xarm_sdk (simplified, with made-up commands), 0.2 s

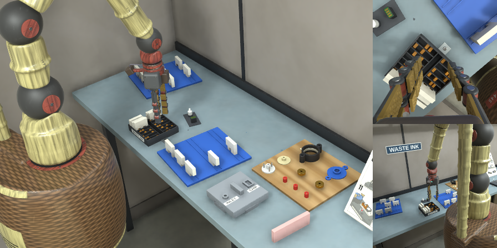R 425 -31 101, 1 1 -100, -83 -55 -1, 44. Base. Camera -620 -1279 1171, 56 60 -57, 68 -73 -9
arm.set_servo_cartesian([424.9, -31.0, 100.8, -179.2, 0.5, -56.4])
arm.set_gripper_position(284)
base.move(0.0, 0.0, 0.0)

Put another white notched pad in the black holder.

arm.set_servo_cartesian([401.4, -72.0, 100.4, -179.7, 0.2, -75.0])
base.move(-0.1, 0.1, 0.0)
